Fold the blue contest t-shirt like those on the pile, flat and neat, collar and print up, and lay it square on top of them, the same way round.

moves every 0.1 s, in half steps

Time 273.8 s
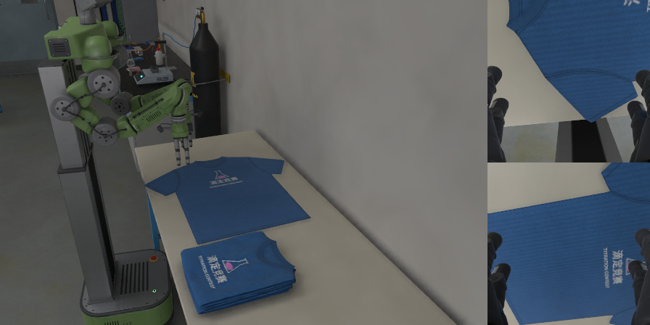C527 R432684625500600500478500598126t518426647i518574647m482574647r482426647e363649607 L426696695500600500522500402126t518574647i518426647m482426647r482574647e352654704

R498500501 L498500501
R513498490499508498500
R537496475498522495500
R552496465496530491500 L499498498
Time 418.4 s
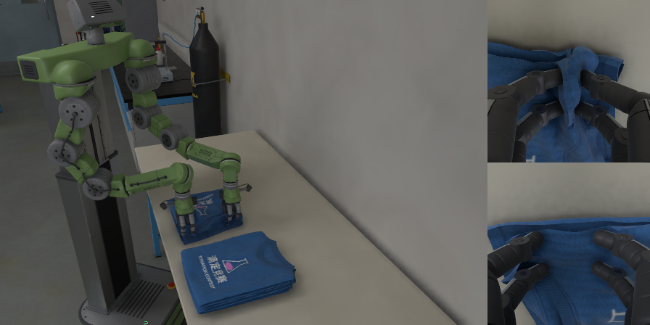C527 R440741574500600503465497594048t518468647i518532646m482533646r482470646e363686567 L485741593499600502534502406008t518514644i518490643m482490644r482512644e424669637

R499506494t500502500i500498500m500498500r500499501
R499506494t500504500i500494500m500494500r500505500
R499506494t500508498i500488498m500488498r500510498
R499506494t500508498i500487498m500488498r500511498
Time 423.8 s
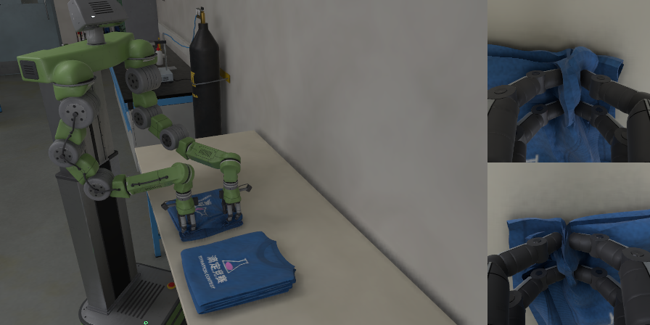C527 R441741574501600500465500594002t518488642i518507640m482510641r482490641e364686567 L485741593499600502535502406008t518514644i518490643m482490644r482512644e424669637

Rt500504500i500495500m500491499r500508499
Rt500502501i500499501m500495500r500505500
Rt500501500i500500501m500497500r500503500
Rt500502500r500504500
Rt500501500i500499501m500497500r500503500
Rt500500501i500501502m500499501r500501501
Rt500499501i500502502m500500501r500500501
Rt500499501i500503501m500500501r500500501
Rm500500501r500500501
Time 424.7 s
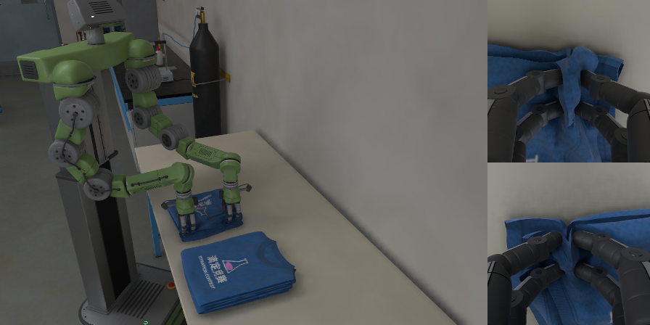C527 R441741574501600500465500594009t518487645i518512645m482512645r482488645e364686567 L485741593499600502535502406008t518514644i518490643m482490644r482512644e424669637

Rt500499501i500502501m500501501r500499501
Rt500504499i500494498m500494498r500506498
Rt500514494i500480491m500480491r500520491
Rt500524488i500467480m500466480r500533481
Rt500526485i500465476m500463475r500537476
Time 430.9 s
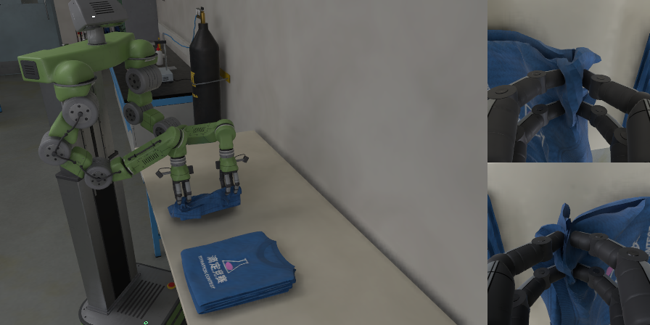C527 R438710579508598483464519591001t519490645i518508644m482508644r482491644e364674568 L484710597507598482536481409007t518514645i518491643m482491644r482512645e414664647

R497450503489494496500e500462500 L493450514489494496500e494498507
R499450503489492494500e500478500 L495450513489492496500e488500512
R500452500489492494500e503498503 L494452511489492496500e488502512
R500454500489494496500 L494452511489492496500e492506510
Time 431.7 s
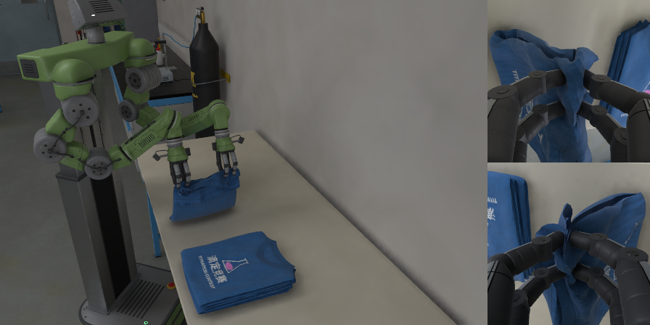C527 R439693579515595471458532585001t519490645i518508644m482508644r482491644e365665569 L482693601514595471542468415006t518515645i518492642m482491643r482513645e410664651

L497498499500498500500
hold
L498498501
hold
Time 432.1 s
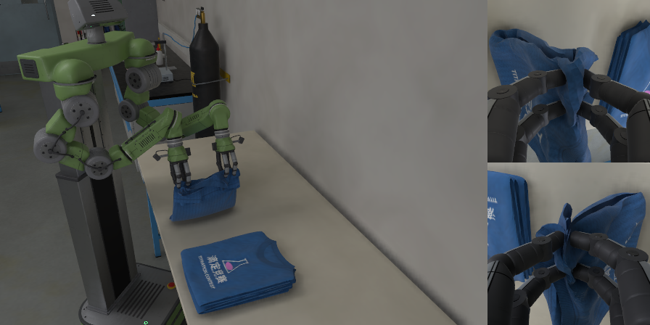C527 R439693579515595471458532585001t519490645i518508644m482508644r482491644e365665569 L483693601514595471542468415006t518515645i518492642m482491643r482513645e410664651

R496492500 L498490501
R497476499e495464498 L498476501e500480500
R498460501e495448498 L498460501e500462500
R498450501e497446499 L498448501e500450500
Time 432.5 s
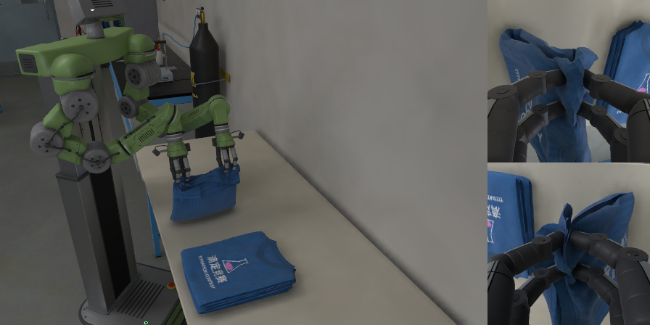C527 R439687579514595471458532585001t519490645i518508644m482508644r482491644e364658569 L483687601514595471542468415006t518515645i518492642m482491643r482513645e410660651

R498444501e500448500 L498444501e502448499
R497442499e500448500 L498444501e502450499
R497450499e500452500 L498450501e500454500
R498456501e500456500 L497454499e500456500
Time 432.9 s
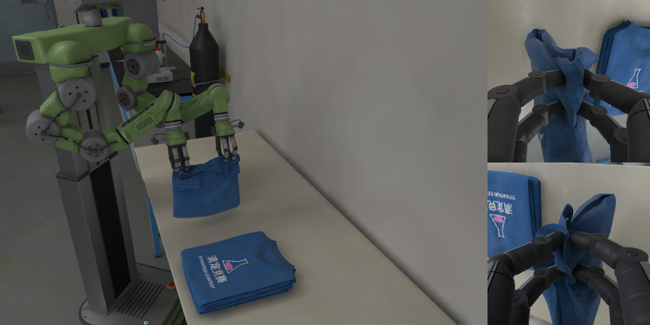C527 R439675579515595471458532585001t519490645i518508644m482508644r482491644e364647569 L483676601514595471542468415006t518515645i518492642m482491643r482513645e411649651

R498462501e500462500 L497462499e498460501
R496476502e500474500 L498474501e496470502
Re500488500
hold
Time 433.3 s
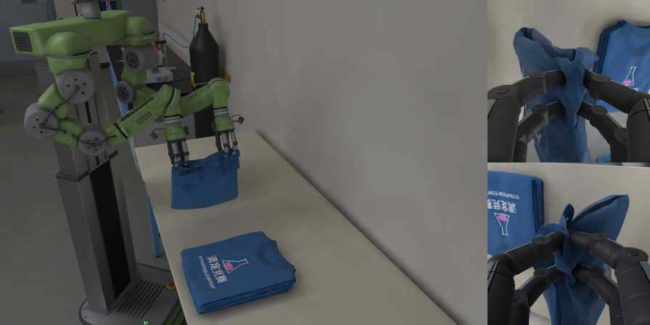C527 R439671579514595471458532585001t519490645i518508644m482508644r482491644e364641569 L483672601514595471542468415006t518515645i518492642m482491643r482513645e410642651

hold
hold
hold
hold
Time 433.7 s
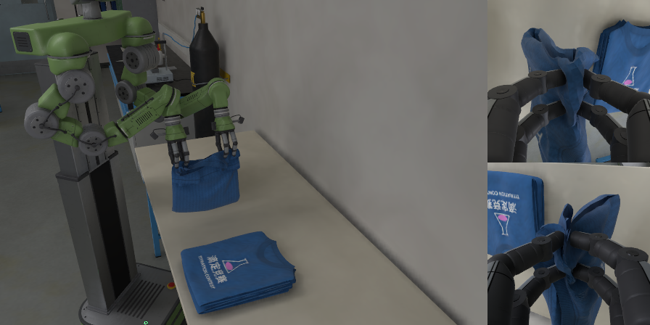C527 R439671579514595471458532585001t519490645i518508644m482508644r482491644e364641569 L483671601514595471542468415006t518515645i518492642m482491643r482513645e410642651

hold
hold
hold
hold
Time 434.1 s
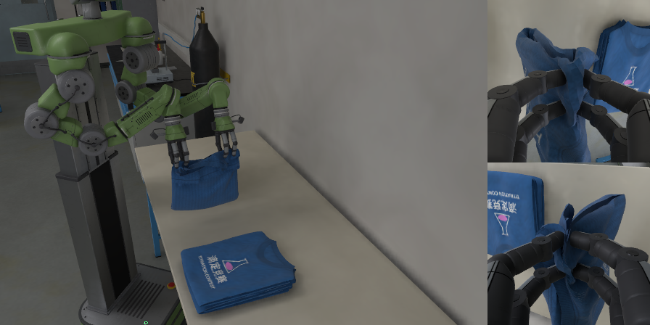C527 R439671579514595471458532585001t519490645i518508644m482508644r482491644e364641569 L483671601514595471542468415006t518515645i518492642m482491643r482513645e410642651

hold
hold
hold
hold
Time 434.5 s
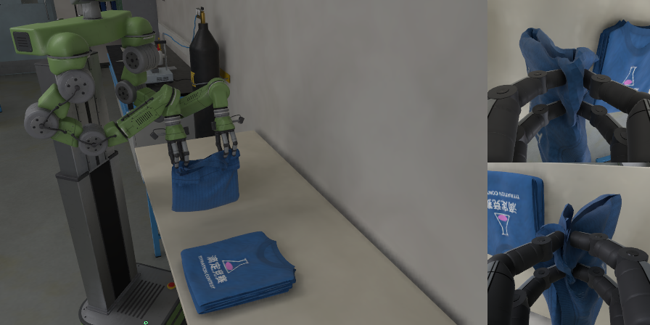C527 R439671579514595471458532585001t519490645i518508644m482508644r482491644e364641569 L483671601514595471542468415006t518515645i518492642m482491643r482513645e410642651

hold
hold
hold
hold
R497498499 L496498502499498498500
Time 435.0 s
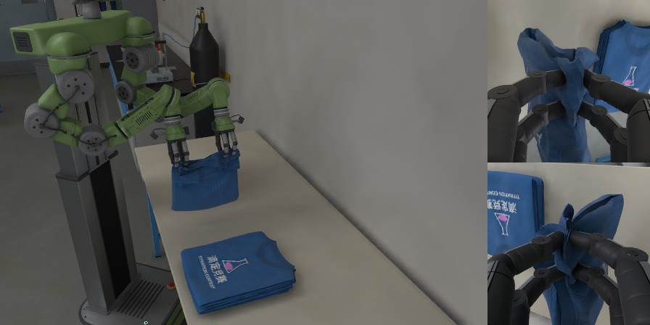C527 R439671579514595471458532585001t519490645i518508644m482508644r482491644e364641569 L483671601514595471542468415006t518515645i518492642m482491643r482513645e410642651

R497498497499498498500 L495498502498498496500
R497498497497496499500 L491498504497496497500
R494496496497494499500 L487496506497492499500
R491494495497490497500 L484494509497490499500
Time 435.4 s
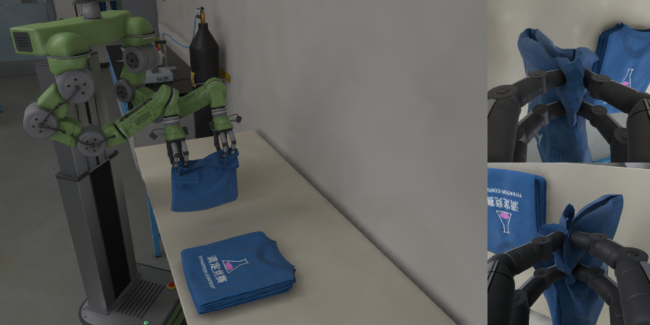C527 R438671578516594470455534583001t519490645i518508644m482508644r482491644e363642568 L481671602517594470545466418006t518515645i518492642m482491643r482513645e408643652

R490496493494488496500 L481494511497488497500
R490496492494486496500 L477496513494486496500
R491494489494484496500 L474494512494484496500
R489492490494482496500 L473492512494482496500
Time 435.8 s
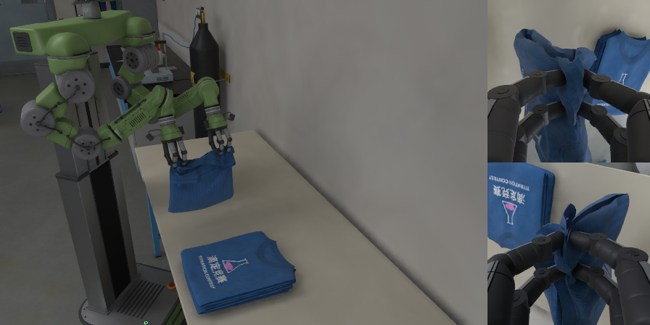C527 R437670576523592468447539575001t519490645i518507644m482508644r482491644e359643566 L476670605523592468553461424006t518514645i518492642m482491643r482513645e402646656

R489492490494482496500 L472492515494480496500
R490492487493480494500 L467492515494480496500
R490492487493480494500 L465492516493478494500
R489492490493478494500 L463492515493478494500
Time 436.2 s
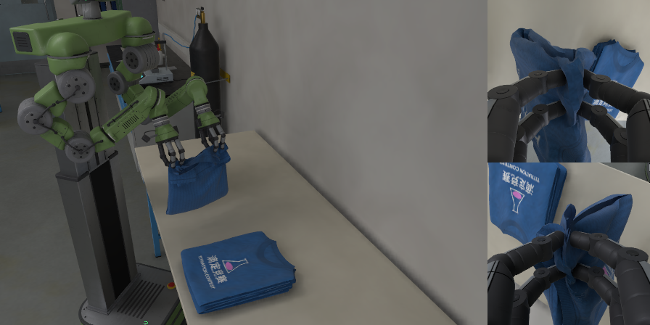C527 R435669574530590468439543566001t519490645i518507644m482508644r482491644e354645564 L471669607530590468561456434006t518514645i518492642m482491643r482513645e392649660

R489492490493478494500 L461494515495478494500
R491492489492478493500 L463494515495476494500
R491492489494478492500 L462492513495476494500
R491494489495478494500 L462492513495478494500
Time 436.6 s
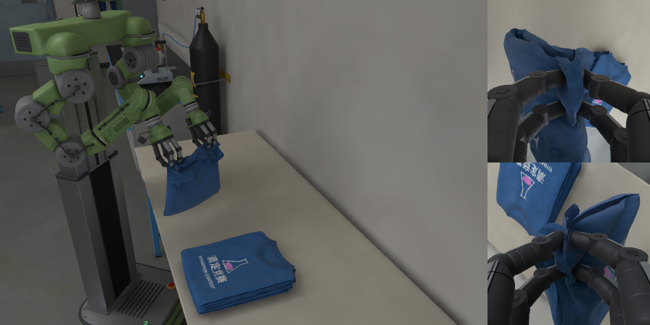C527 R433667571541586471430550551001t519490645i518507644m482508644r482491644e347648560 L462667611542586471570449449006t518514645i518493642m482491643r482513645e383651667

R493492490495478494500 L464492512495478494500
R494492492496480495500 L466492511497478497500
R495494494497480499500 L467494509499480498500
R497494493500482500500 L470494507500482500500i500532479
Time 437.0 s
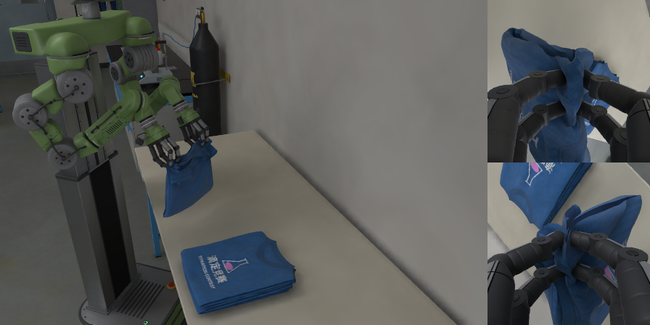C527 R432665570547585475425553540001t519490645i518507644m482508644r482491644e341649558 L455665613548584475574446460005t518514645i518493642m482491643r482512645e377651675

R498494495500484500500 L472494506500484500500
R498496495500486500500 L474496505501486502500
R498496495500488500500 L477496504501486502500
R497496497500490500500 L482496504500488500500
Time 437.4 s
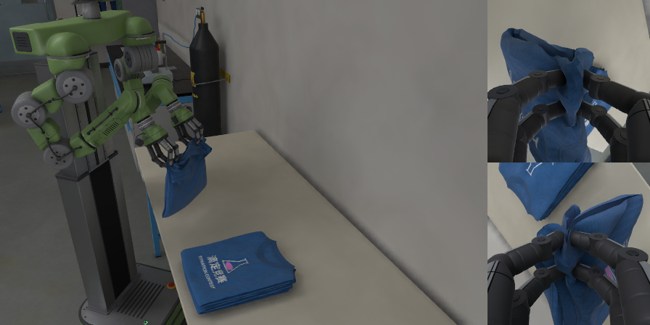C527 R432664569550585481421553531001t519490645i518507644m482508644r482492644e338649559 L449664615550585481579447469005t518514645i518493642m482491643r482512645e378649679

R497496499500492500500 L486496504498492501500
R499498498500494500500 L490498502498494501500
R499498498 L494498501500496500500
R500498500
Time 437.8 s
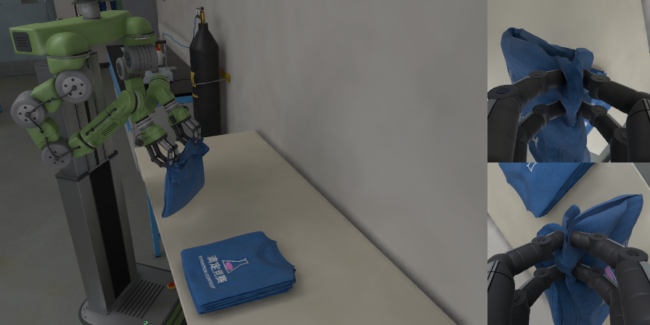C527 R432664569550585483420553528001t519490645i518507644m482508644r482492644e337649560 L448664615551585483580447472005t518514645i518493642m482491643r482512645e378649681

L500500500500498500500
hold
hold
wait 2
B500499501
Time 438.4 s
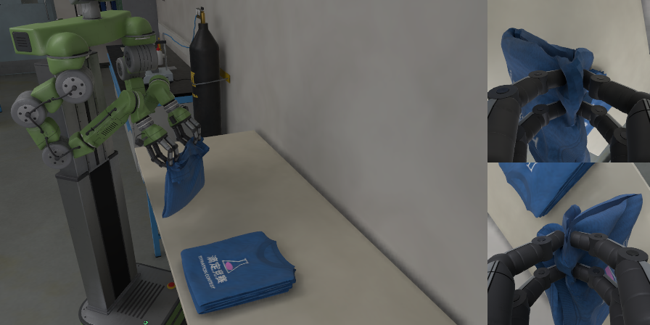C527 R432664569550585483420553528001t519490645i518507644m482508644r482492644e337649559 L448664615551585483580447472005t518514645i518493642m482491643r482512645e378649681

B501495503
B501489506
R500500496500498500500 B502483510
B503478514
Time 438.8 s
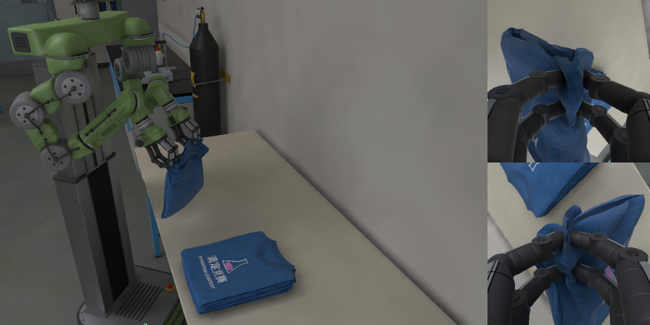C527 R432664566551585484419553526001t519490645i518507644m482508644r482492644e337649555 L447664613551585484581447475005t518514645i518493642m482491643r482512645e376649677

B504472518
B504466521
R498500496 B505461524
B506457527
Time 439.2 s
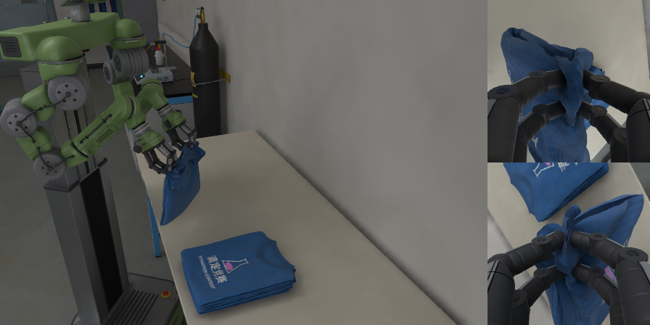C527 R432664555552585488418553520001t519490645i518507644m482508644r482492644e338649540 L444664603552585488582447480005t518514645i518493642m482491643r482512645e370649664

B507453530
B507450532
B507446534
B508442536
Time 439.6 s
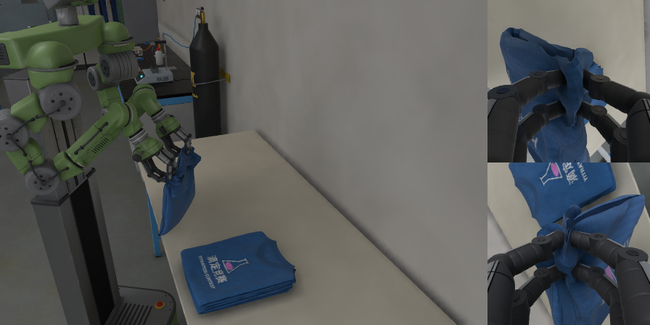C527 R435664540553585493416553512001t519490644i518507644m482508644r482492644e342649516 L441664589553585493584447488005t518514645i518493642m482491643r482512645e362649643

B509440538
B510438539
B510437540
B509435540
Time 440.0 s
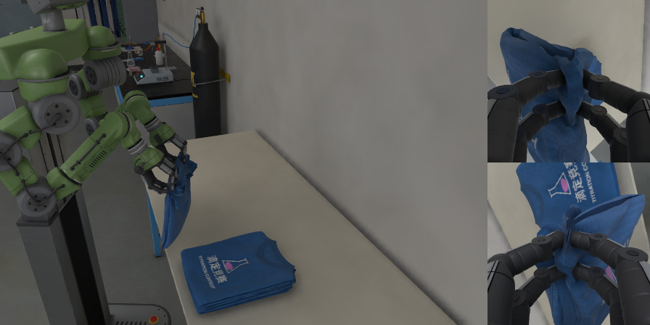C527 R439664522553585500415553501001t519491644i518507644m482508644r482492644e351649488 L440664571554584500584446498005t518514645i518493642m482491643r482512645e355649616

B509435541
B510435541
B510436540
Lm500534477 B509437539
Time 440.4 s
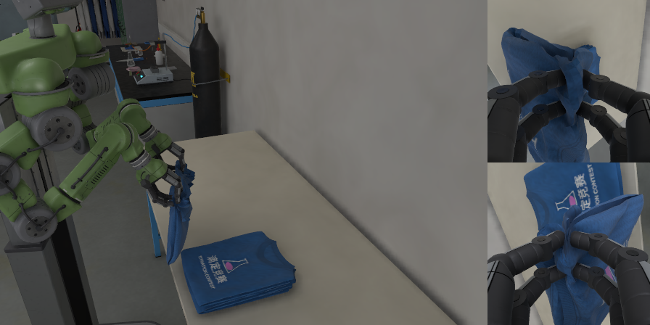C527 R446664504553585506416553491001t519491644i518507644m482508644r482492644e363649459 L441664553553584506584446509005t518513645i518493642m482491643r482512645e351649587

B509439539
B509441537
B508444536
B508447533
